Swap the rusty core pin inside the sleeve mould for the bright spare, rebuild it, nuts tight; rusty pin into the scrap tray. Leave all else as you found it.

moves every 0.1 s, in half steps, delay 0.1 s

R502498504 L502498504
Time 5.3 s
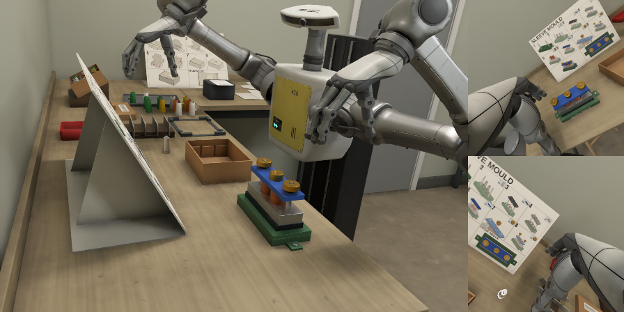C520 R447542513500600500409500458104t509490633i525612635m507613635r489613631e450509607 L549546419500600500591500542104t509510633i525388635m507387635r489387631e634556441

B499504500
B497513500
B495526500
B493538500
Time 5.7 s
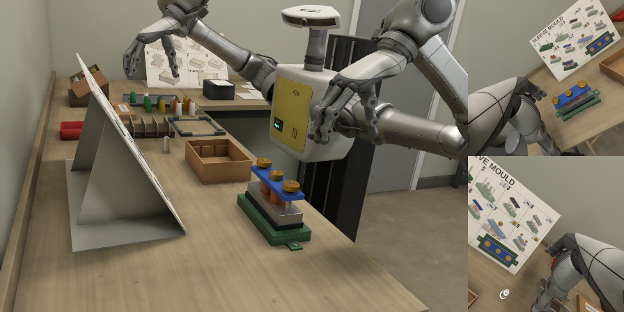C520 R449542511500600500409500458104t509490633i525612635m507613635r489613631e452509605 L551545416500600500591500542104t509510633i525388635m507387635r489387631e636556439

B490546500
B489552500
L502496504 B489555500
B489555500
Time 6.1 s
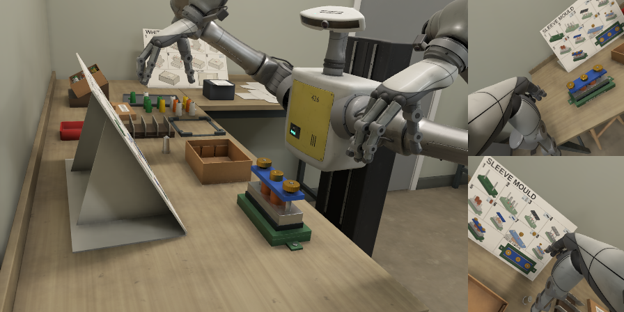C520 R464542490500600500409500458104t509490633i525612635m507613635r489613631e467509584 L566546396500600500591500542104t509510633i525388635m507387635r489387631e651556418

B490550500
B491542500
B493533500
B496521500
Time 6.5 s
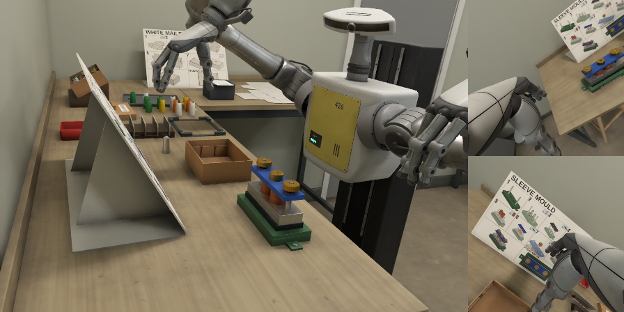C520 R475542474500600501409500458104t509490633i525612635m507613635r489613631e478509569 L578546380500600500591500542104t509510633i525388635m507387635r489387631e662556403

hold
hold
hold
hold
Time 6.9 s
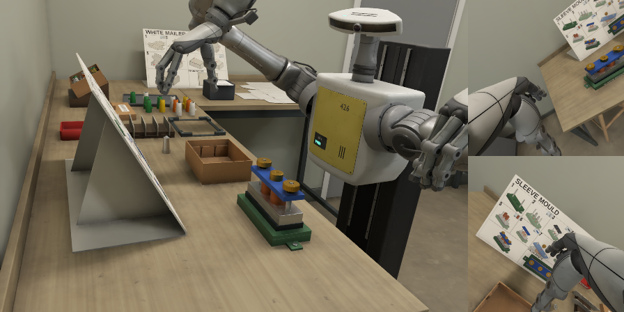C520 R476542474500600500409500458104t509490633i525612635m507613635r489613631e479509568 L578545379500600500591500542104t509510633i525388635m507387635r489387631e664555401

hold
hold
hold
hold
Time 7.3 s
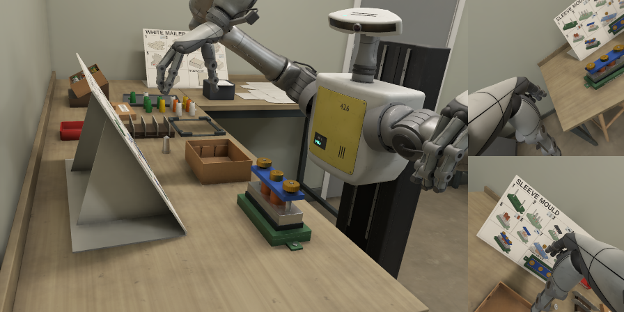C520 R476542473500600500409500458104t509490633i525612635m507613635r489613631e479509567 L579546378500600500591500542104t509510633i525388635m507387635r489387631e664556401

hold
hold
hold
Li498500500m499509500r500503500
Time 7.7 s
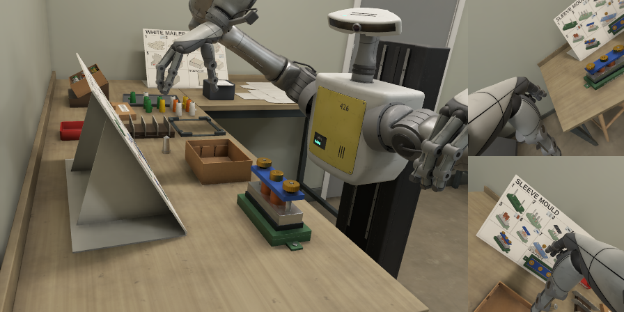C520 R476542473500600500409500458104t509490633i525612635m507613635r489613631e479509567 L579546378500600500591500542104t509510633i525388635m507387635r489387631e664556401

Li496500500m499532493r499526500
Li493500500m499556471r499558481
Li494500500m501549453r500561454
Lm503528456r501536447
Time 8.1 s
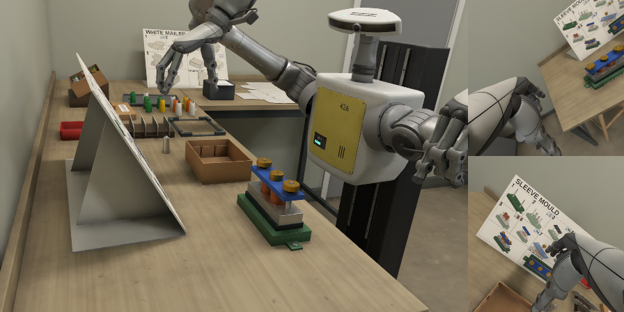C520 R476542473500600500409500458104t509490633i525612635m507613635r489613631e479509567 L579546379500600500591500542081t509510633i519388635m504437616r487435621e664556401

Lr501511467
Lm500502491r501502488
Lr501500493
Lm500500499
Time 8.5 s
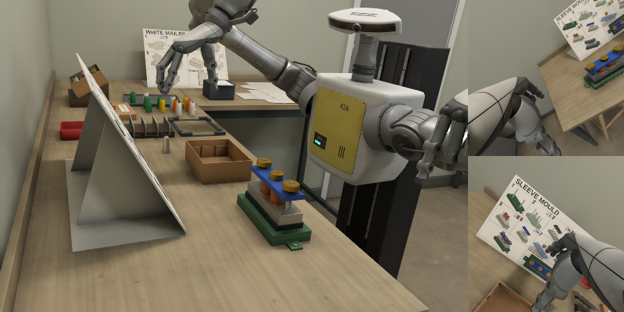C520 R476542473500600500409500458104t509490633i525612635m507613635r489613631e479509567 L579546379500600500591500542073t509510633i517388634m507453581r489457576e664556401

Ri499500500m500498500
Ri497500500m499479498r499489501
Ri494500500m498453484r499455493
Ri493500500m500443458r500437468
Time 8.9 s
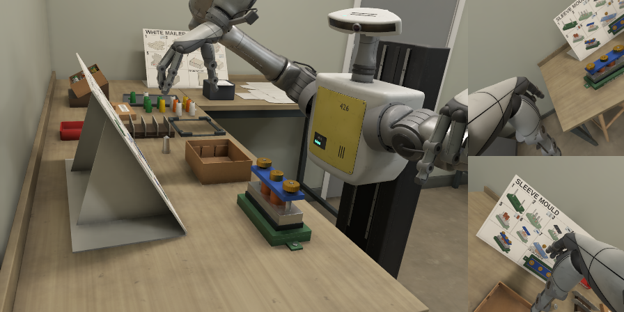C520 R476542473500600500409500458093t509490633i521612635m505586631r488594632e479509567 L579546379500600500591500542073t509510633i517388634m507453580r489456571e664556401

Rm501461455r501449444
Rm502484469r502478451
hold
Rm500499493
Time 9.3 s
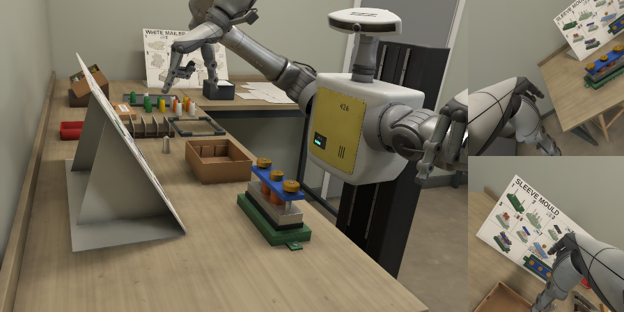C520 R476542473500600500409500458073t509490633i517611635m507547585r489543573e479509567 L579546379500600500591500542073t509510633i517388634m507453580r489456571e664556401

Rm500500495r500500498
hold
Rt500503501i499499501 L500498504t500497500i499506501
R513500494500496500500t501507501i499495501 L491498510500504500500t501493501i499509501
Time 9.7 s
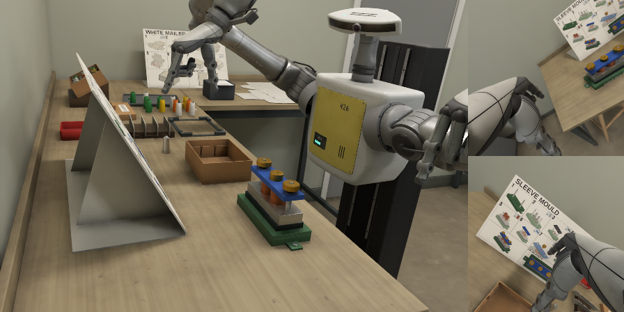C520 R476542473500600500409500458072t509490633i516610635m507547580r489543571e479509567 L579546379500600500591500542072t509509633i517390635m507453580r489456571e664556401

R527504482500492500500t502510501i500492501 L479500516500508500500t502491501i500511501
R546508465500486500500t502510500i500491500 L459502527500514500500t501490500i500510500
R563512450500482500500t501509500i500490500 L443504539500520500500t502490500i500510500
R577514442498478501500t501509500i500490500 L430506549500524500500t502490500i500510500
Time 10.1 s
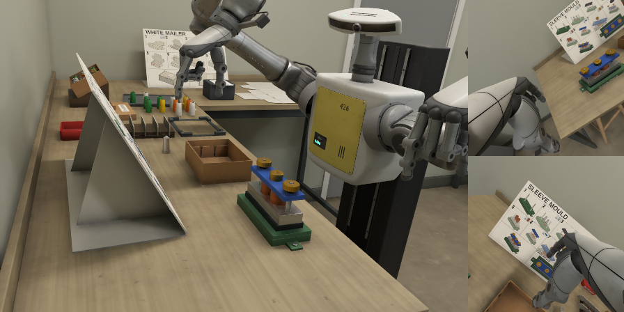C520 R483544467500600501413500451055t511502634i516600636m507547580r489543571e480509563 L572546383501600500594499534054t511498634i516403635m507453580r489456571e662553400

R584514437498474501500t502509500i500490500 L421506555499526503500t502490500i500510500
R585514434497474499500t501509500i500490500 L418506556499528503500t502490500i500505500
R585516434499474498500t501509500i500491500 L418508556501530502500t501491500i500505500
R583516435499474498500t500502500i500496500 L417508554501528502500t501497500i500504500
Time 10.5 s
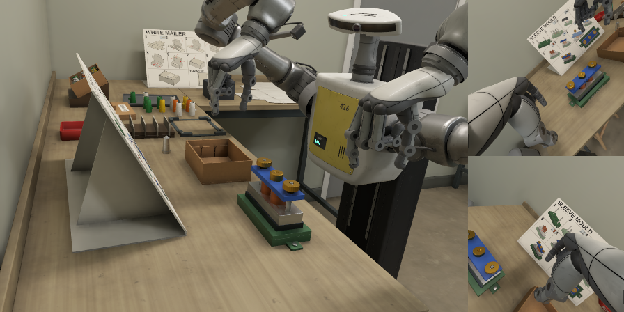C520 R504548450500600501425501434035t513515634i516585636m507547580r489543571e487510546 L552549395501600500599499512035t513484634i516413635m507453580r489456571e654540399

R582516438497476499500t500501500i500497500 L417506554502528504500t500499500
R564524452497480499500t500501500 L421506555502528504500t500499500
R545532467498486501500 L429508551502526504500i500501500
R523536483498492501500t501503500 L443518539500518504500t500494499i501509499m500500499r500500499
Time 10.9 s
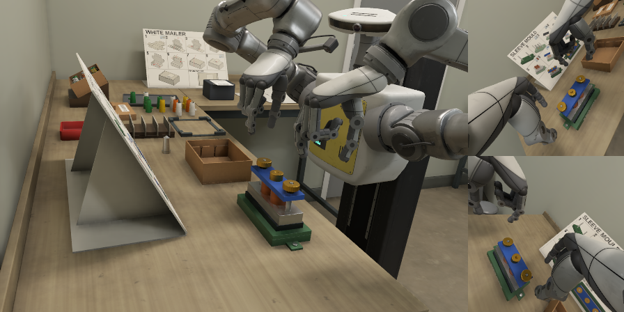C520 R518554439500600501436501423032t513516634i516583636m507547580r489543571e493513535 L535551406501600500600499491031t513482634i516417635m507453580r489456571e644523401

R511534495t500504499i500495499m500500499r500500499 L463530525499512503500t500501500i500501500m500501500r499500500
R504520500t500502500i500500499m500501500r500501500 L482534514501508502500t500501500i500498500m500500501r500500501
Ri500501500 L495528509m500500501r500500501
R502498504m500500501 L502516504
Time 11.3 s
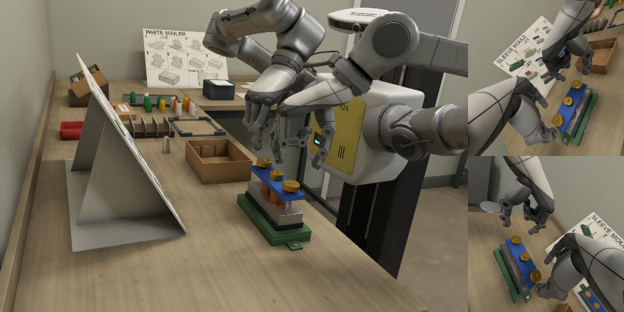C520 R519559437500600500437500422030t513519634i516582635m507547580r489544571e493515534 L530558410501600500599499485030t513482634i517418635m507453581r489456572e641520402

hold
Rr500499500
hold
hold
hold
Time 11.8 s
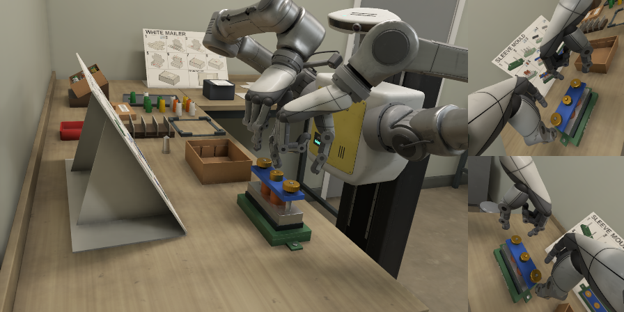C520 R519558438500600500437500422030t513519634i516583636m507547581r489543571e492515534 L530559410500600500599500485030t513482634i517417635m507453581r489456572e641520402

hold
hold
hold
R502498504 L502496505
R502496505
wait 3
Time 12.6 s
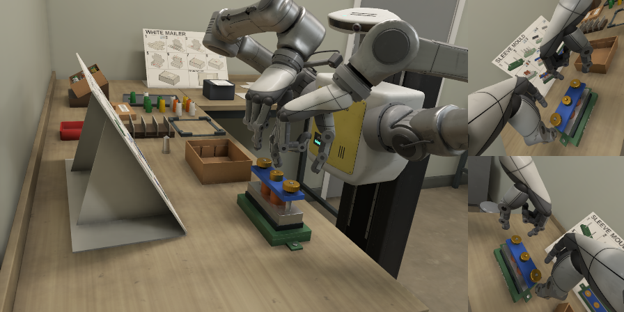C520 R519558438500600500437500422030t513519634i516583636m507547581r489543571e492515534 L530558410500600500599500485030t513482634i517417635m507453581r489456572e641520402

R499510503 L499508503
R499522503 L500520504
R499532503 L500530504
R500538504 L501536502
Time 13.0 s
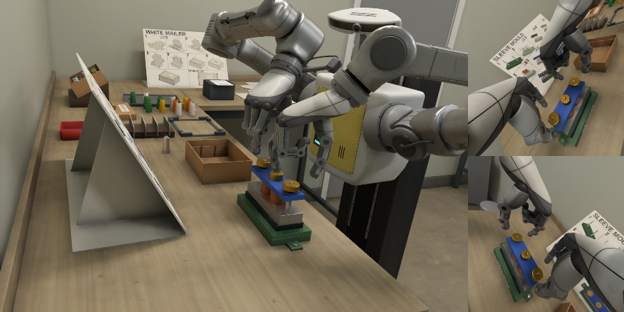C520 R519563438500600500437500422030t513519634i516583636m507547581r489543571e491517534 L529563410500600500599500485030t513482634i517417635m507453581r489456572e641521401

R502534504 L501534502
R506524504 L504524500
R526512510 L521512488
R547502518 L539502474
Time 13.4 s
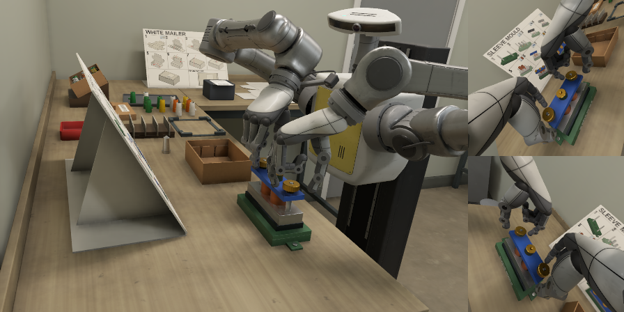C520 R521569439500600500437500422030t513519634i516583636m507547581r489543571e491519533 L531569409500600500599500485030t513482634i517417635m507453581r489456572e643525400

R549498522 L543498474
R537498525 L540498487i500505500
R519498533i500488500 L534496507i501508500e522526499
R499496538i499488499 L526496524i501509500e518518501
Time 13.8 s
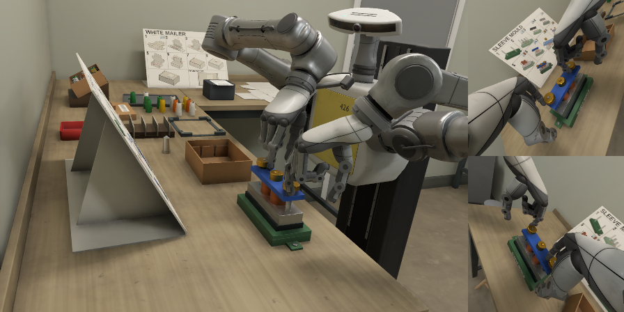C520 R528569442500600500437500422033t513519634i517589636m507547581r489543571e492517533 L538569404499600500599501485033t513482634i515412635m507453581r489456572e649532399

R480496535i499491499 L514496536t500499500i502507500e509508500
R467498525 L501498541i502503500e498494501
R460500509i499501500e480518515 L485500540i502499500
R463500495i499503500 L474500531i501495500
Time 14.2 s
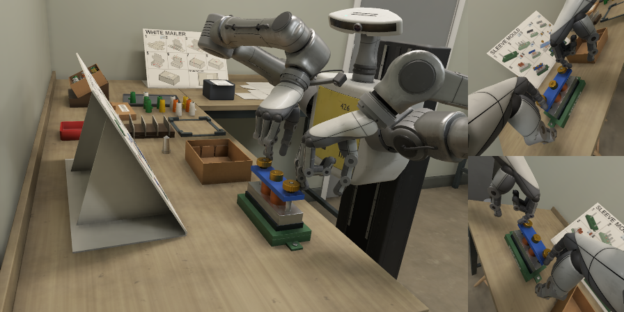C520 R524568448500600500437500422026t513519634i517575635m507547581r489543571e488517538 L541568411500600500599500485026t513481634i517425635m507453580r489456572e652535399

R472500482500500500500i498507501 L470500516i500493501
R483500472i498510501 L470498500500500500500i499491501
R501500469i499511501 L476498485i499491501
R518498472i500509501 L486498473i498492500
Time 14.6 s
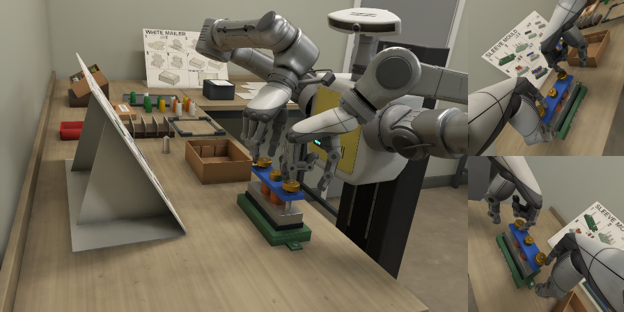C520 R519569444500600500437500422028t513519634i515580635m507547581r489543571e487520538 L534568413500600500599500485028t513481634i518420635m507453580r489456572e646528400

R533496481i501505500 L501498467i498496500
R541496495i502500500 L516498467
R540496511i502496500 L527496477i499503500
R534496522i502492500 L533496490i500507500
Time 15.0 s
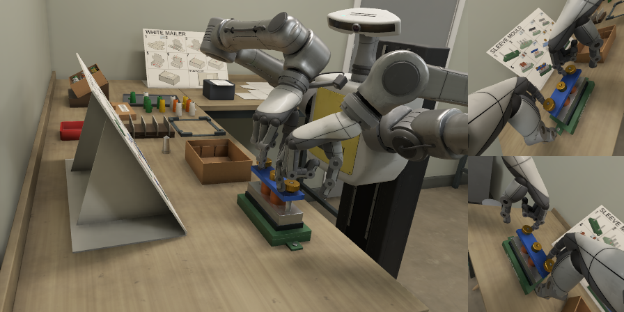C520 R525569440500600500437500422035t513519634i515593635m507547581r489543571e491519533 L535568406500600500599500485033t513481634i516410635m507453580r489456572e646528400

R518496531i501488500 L531496506i501508500
R503496536i500486500 L527496521i501509500
R482496534i499488499 L514496536i502509500
R466498528 L502498543i502505500
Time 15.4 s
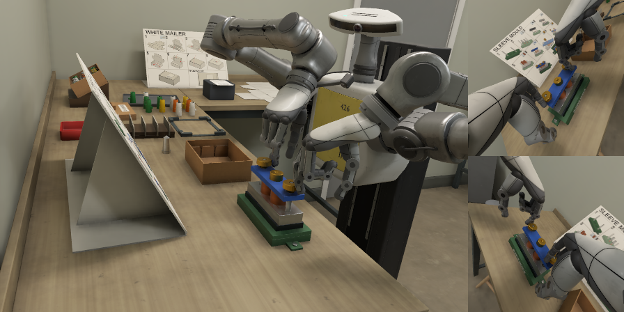C520 R528568446500600500438499422028t513519634i518578635m507547581r489543571e489517536 L541568407499600500599501486028t513481634i515421635m507453580r489456572e652536399

R459500512i498499500 L485500540
R461500495i497503501 L474500531i501496501
R472500482i497507501 L470500516i501493501
R483500472i498510501 L468500501i500491501
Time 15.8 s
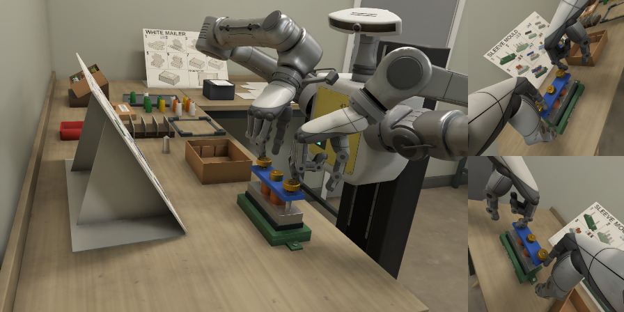C520 R520568446500600500437500422025t513519634i516574635m507547581r489543571e487519539 L537568414500600500599500485026t513481634i518424635m507453580r489456572e648530400

R501500469i499510501 L476500485i499491500
R518498472i500509501 L486498473i498492500
R533496481i501504500 L501498467
R541496493 L516498467i498500500
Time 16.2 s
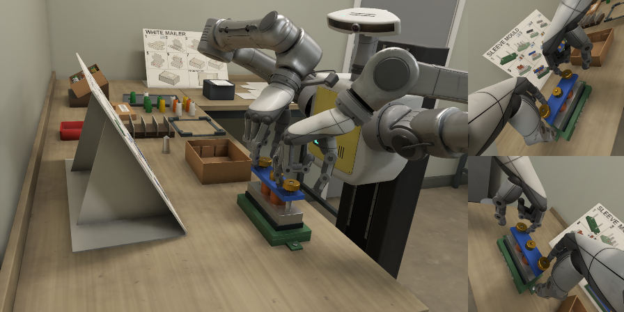C520 R521568441500600500437500423032t513519634i514588636m507547581r489543571e489519535 L533568410500600500599500485032t513481634i517412636m507453580r489456572e645527400

R542496510i502496500 L526496475i499503500
R535496524i502492500 L532496488i500507500
R518496531i501488500 L531496506i501509500
R503498536i500486499 L527496521i502510500
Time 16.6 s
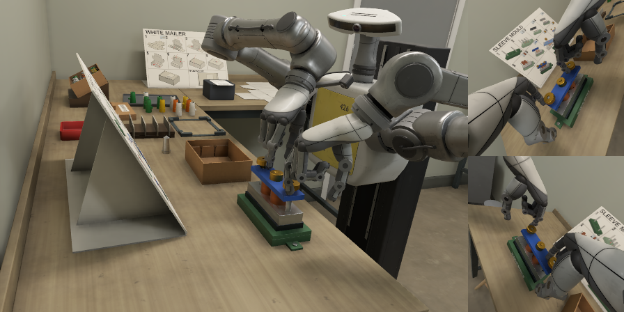C520 R528568443500600500438500422033t513519634i518590636m507547581r489543571e491517533 L539568404500600500599500485031t513481634i515414635m507453580r489456572e650534399

R482498534i498488499 L513496534
R466498526i498494499 L501496541i502504500
R461498511i498500500 L486498541i501499500
R462500497i498504500 L474500531
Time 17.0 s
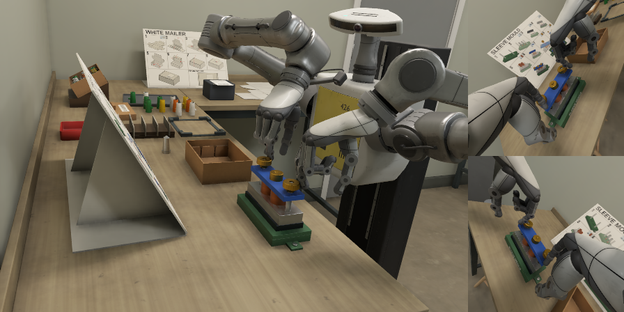C520 R524568448500600499438499422025t513519634i517574634m507547581r489543571e488517538 L541568411500600500599500486026t513481634i517424635m507453580r489456572e651536399

R470500482i498507501 L470500516i500493501
R482500473i498510501 L468500501i499491501
R501500469i499511502 L476500485i499490501
R518498472i500509501 L486498473i498492500
